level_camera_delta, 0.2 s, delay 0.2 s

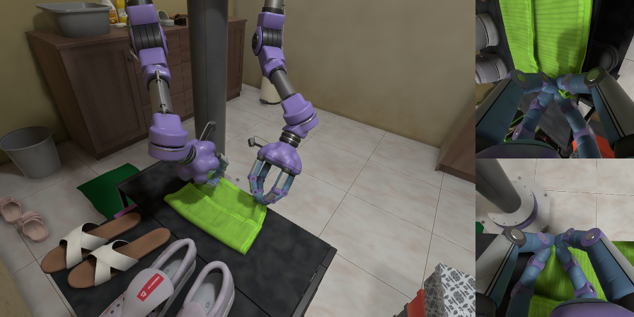R -49 533 630, 37 77 52, 27 45 -85, 3, tips 0 -13 175, 11 0 174, 2 10 173, -13 -6 174. L 94 533 513, -40 75 -52, -26 45 85, 5, tips 0 14 175, 6 2 169, 1 -11 172, -11 -3 172. Camera 572, 3 60 80, 100 -5 0

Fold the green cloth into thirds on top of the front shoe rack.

R492483488496498502497t500516489i475500482m498478485r524506483 L492484488499503506495t500484490i484498489m499520487r522503486
